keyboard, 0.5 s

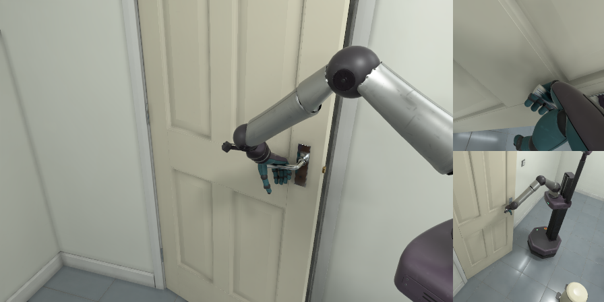R 157 525 899, 23 97 -11, 56 -4 83, 50, tips 15 14 125, 21 79 125, 4 79 126, -12 80 122, -27 82 109. Camera 1467, 0 41 91, 100 0 0

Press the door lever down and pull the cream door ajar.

> a99 r20 s70 i7 e11 j8 x1 little 0 -1 0
